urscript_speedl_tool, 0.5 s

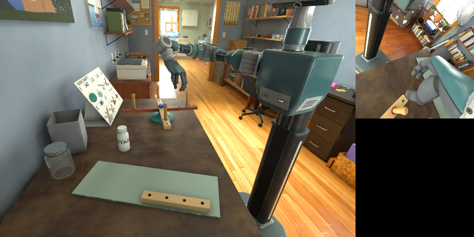R 15 268 869, 5 100 -3, 62 -5 -78, 39, tips 16 19 125, 21 73 125, 4 74 125, -10 43 56, -22 42 51. Base. Camera 1318, 1 46 89, 100 -3 0

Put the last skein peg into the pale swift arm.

halt
